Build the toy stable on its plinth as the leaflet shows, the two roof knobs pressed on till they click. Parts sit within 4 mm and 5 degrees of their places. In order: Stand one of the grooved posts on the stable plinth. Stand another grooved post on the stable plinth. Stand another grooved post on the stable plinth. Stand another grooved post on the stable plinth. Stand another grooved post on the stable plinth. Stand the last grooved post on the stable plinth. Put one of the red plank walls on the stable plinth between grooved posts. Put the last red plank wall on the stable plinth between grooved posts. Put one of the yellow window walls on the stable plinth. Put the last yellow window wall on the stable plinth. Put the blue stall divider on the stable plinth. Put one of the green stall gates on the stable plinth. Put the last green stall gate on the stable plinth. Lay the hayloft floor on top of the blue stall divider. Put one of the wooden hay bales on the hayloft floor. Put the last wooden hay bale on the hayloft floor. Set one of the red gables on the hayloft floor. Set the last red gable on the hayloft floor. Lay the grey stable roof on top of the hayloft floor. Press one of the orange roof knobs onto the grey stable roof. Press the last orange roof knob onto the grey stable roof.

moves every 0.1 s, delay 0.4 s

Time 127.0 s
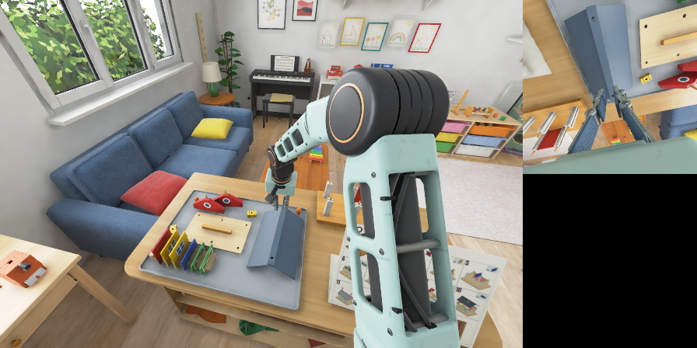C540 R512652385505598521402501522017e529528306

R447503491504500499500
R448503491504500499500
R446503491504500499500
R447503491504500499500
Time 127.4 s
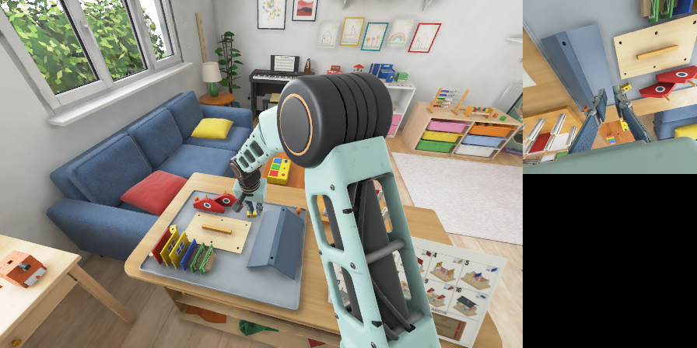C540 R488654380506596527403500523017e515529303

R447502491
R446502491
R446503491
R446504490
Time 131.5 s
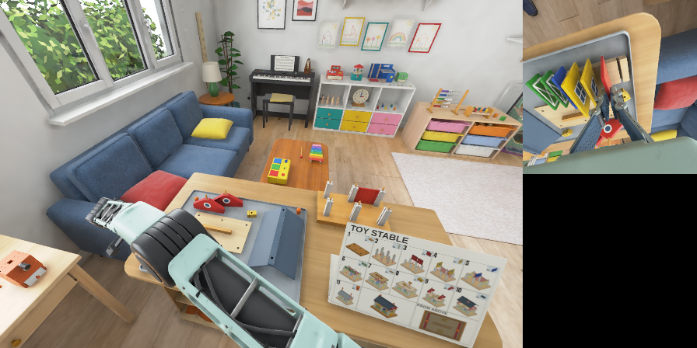C540 R399676365508594534403500523004e462579296

R533465511
R542475514
R548481515
R551489516
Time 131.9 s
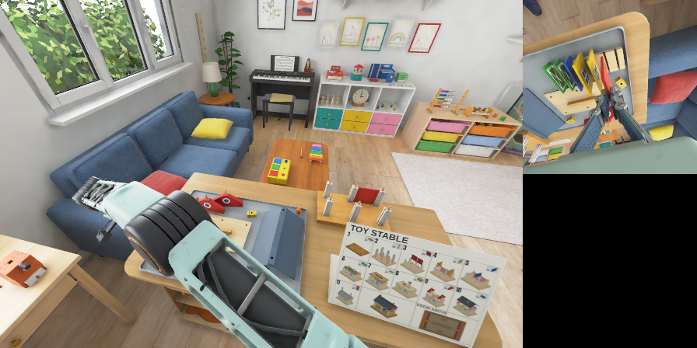C540 R401657366508594534403500523004e465566295

R552493517
R552495517
R553495518
R553495517
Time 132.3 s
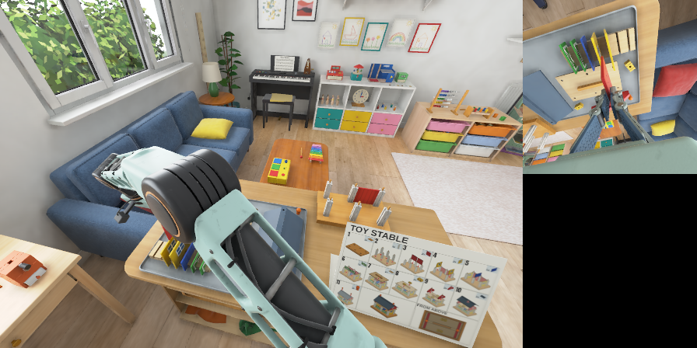C540 R418645372508594534403500523004e477549297

R552495517
R552496517
R552496517499500500500
R552496517
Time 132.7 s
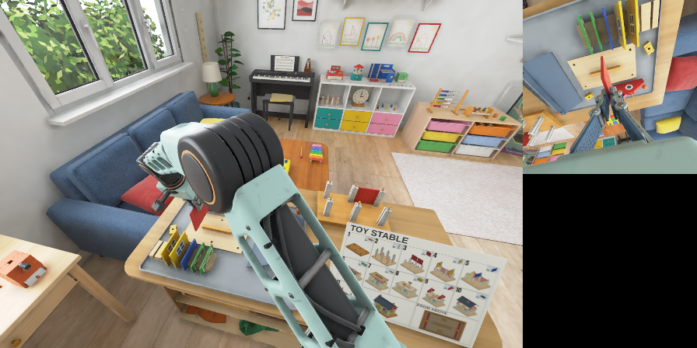C540 R441643379508594534403500523004e490538298

R552495517
R552495517
R552496517
R553496518
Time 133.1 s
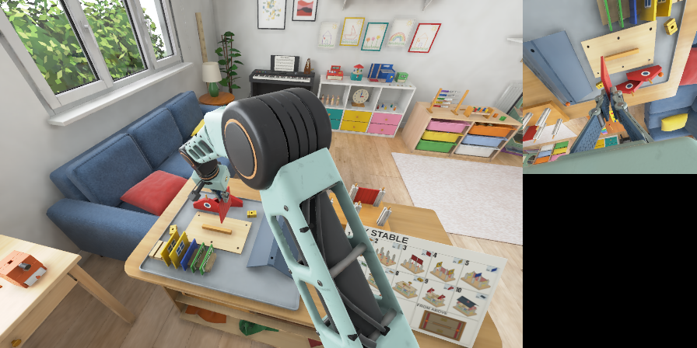C540 R464641387508594533403500523004e502532300

R553496517
R552496517
R551496517
R552496517
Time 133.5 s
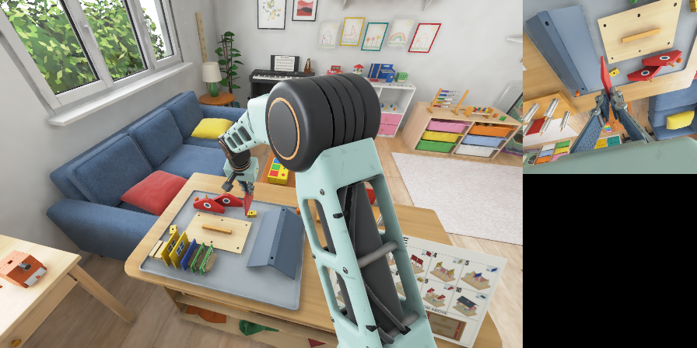C540 R487639394508594533403500523004e513529302

R552496517
R552495517
R552496517
R552496517
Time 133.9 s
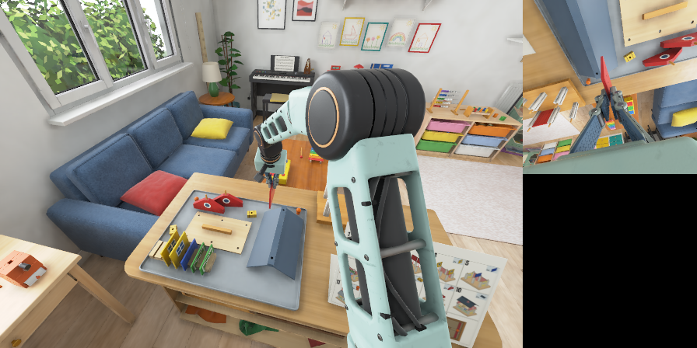C540 R510637402508594533403500523004e524528305

R552496517501500500500
R552496517
R553495518
R551496517
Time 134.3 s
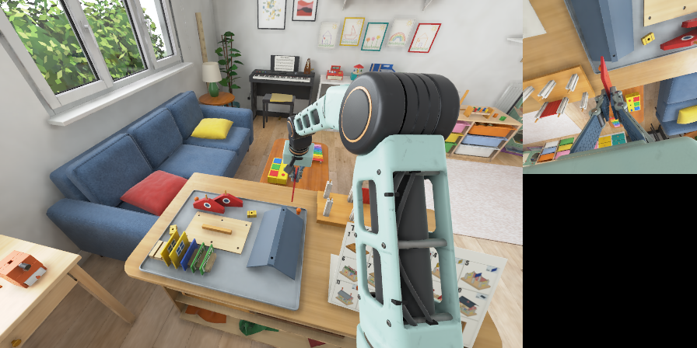C540 R533635409508594533403500523004e535530308

R552496518
R552496518
R552497517
R551500517
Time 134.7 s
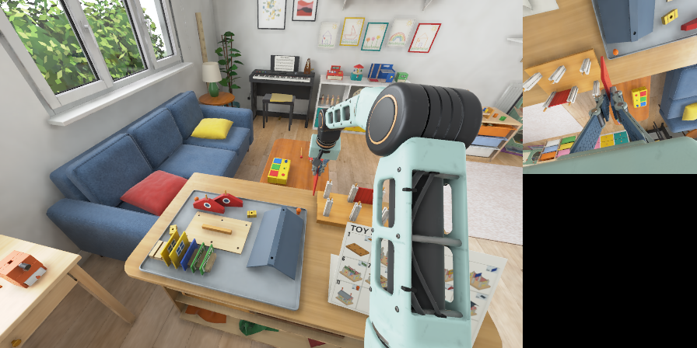C540 R556634416508594533403500523004e547535312

R547505516
R536514512
R523520508
R511518504
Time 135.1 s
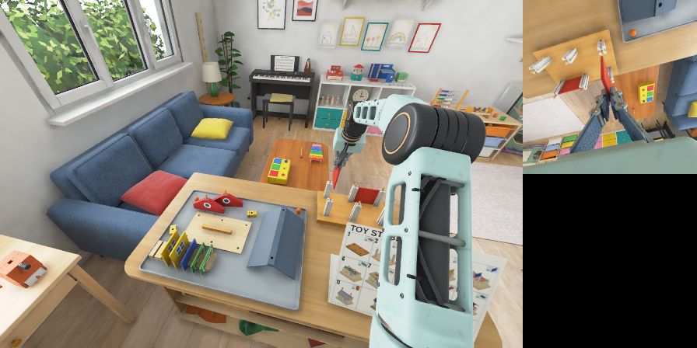C540 R580632424508594533403500523004e558544317

R505512502
R501506500
hold
hold
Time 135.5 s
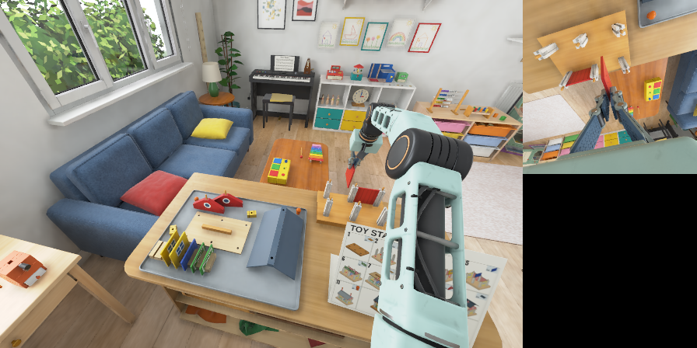C540 R595637429508594533403500523004e566557323

hold
hold
B500499500
B499498501
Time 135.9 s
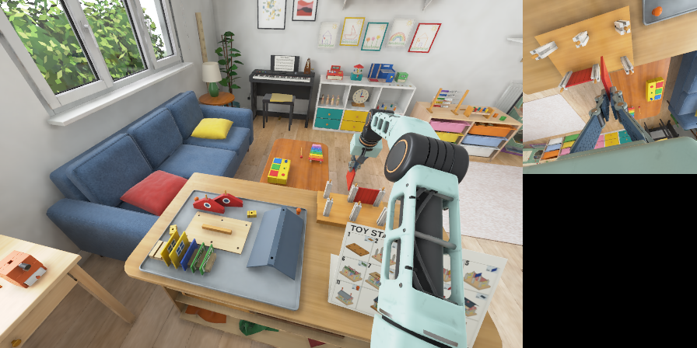C540 R597641429508594534403500523004e566558323

B498496503
B498493504
B497491505
R501500500 B497490506
B496489507
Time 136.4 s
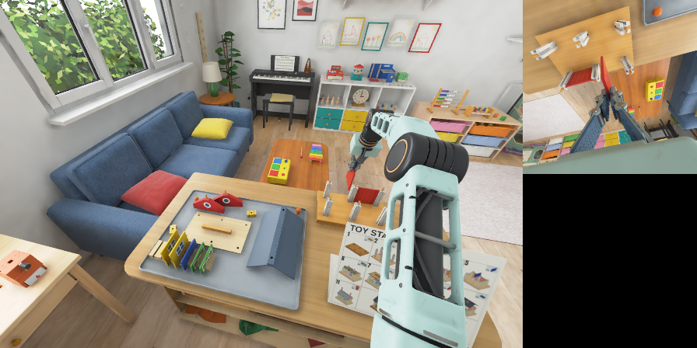C540 R597640429508594534403500523004e566558323

B495487507
B495485508
B494483510
B494481511
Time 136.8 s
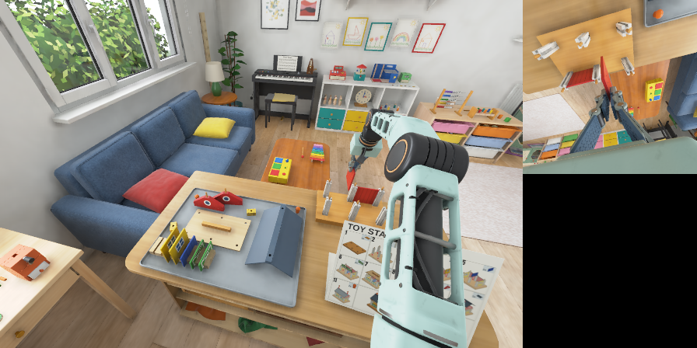C540 R597640429508594534403500523004e566558324

B493479512
B493478512
B492477513
B492475514
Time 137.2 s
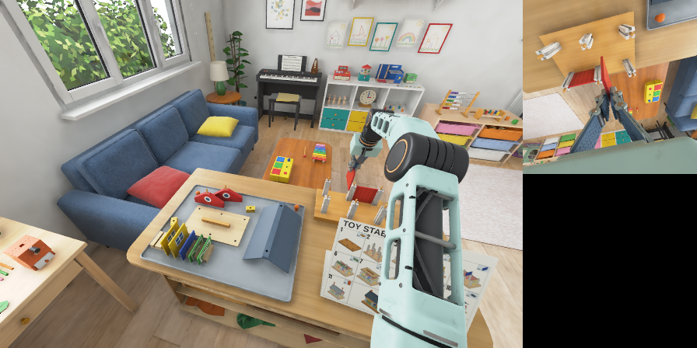C540 R597641429508594534403500523004e566558324

B491474515
B491472516
B490471517
B490470517
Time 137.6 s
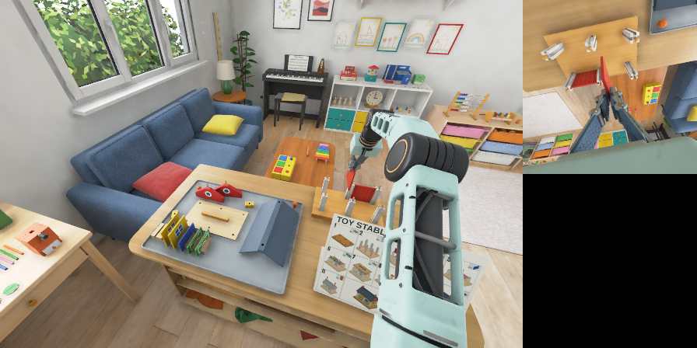C540 R597640429508594534403500523004e566558324

B489468518
B489467519
R500500500500499501500 B489466519
R500500500 B489465520
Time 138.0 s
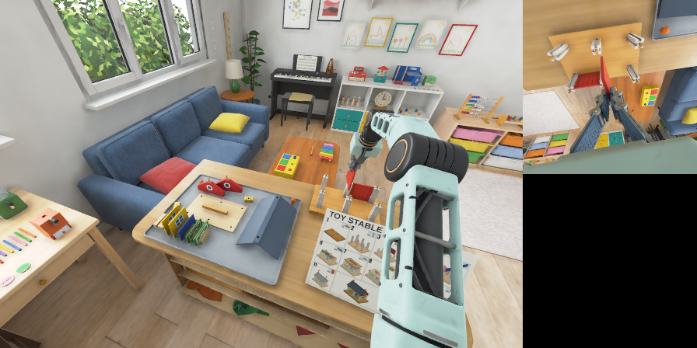C540 R597640429508594534403500523004e565558324

R501500500500500500500 B488464521
B488463521
B488463521
B488462522
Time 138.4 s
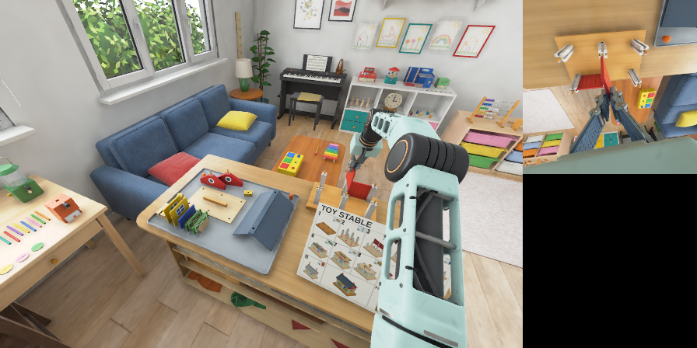C540 R597640429508594534403500522004e566559324

B487461522
B487460522
B487460523
B487460523
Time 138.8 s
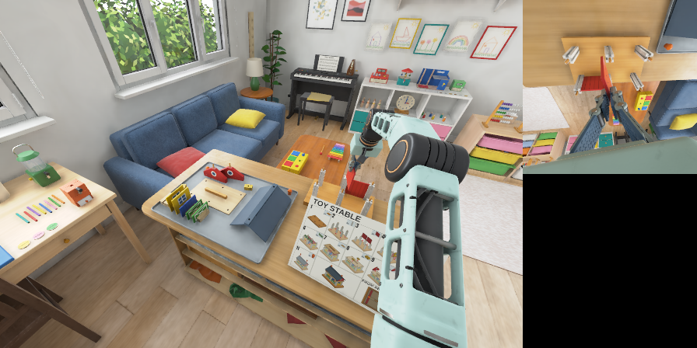C540 R597640429508594534403500522004e567559323

B486459523
B486459523
B487459524
B487459523
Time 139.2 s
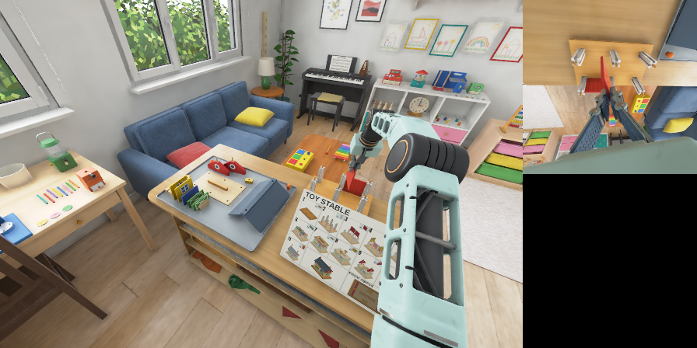C540 R597640429508594534403500522004e565559324

B487459523
B487459523
B487459523
B486459524
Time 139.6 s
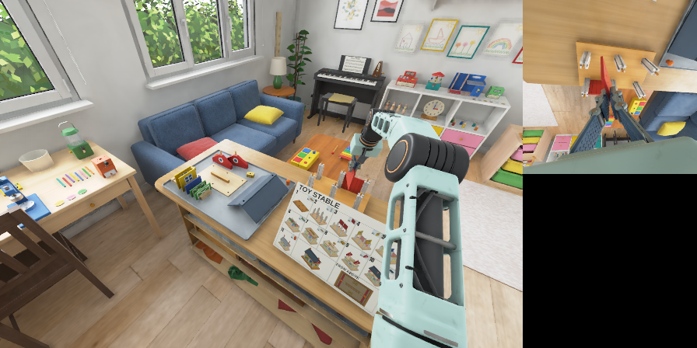C540 R597640429508594534403500522004e565559324

B486460523
B487460523
B488461522
B488462522
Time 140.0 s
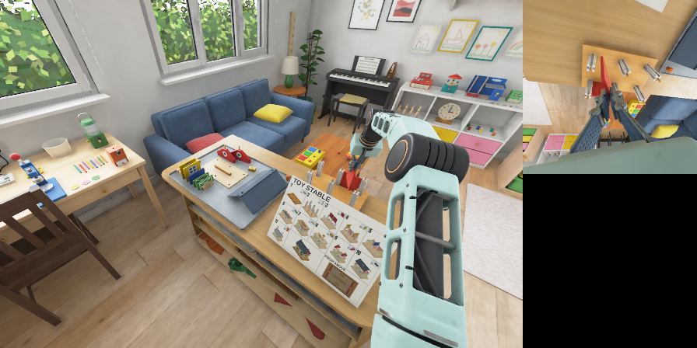C540 R597640429508594534403500522004e565559324

B487462521
B488463521
B488464521
B488465520
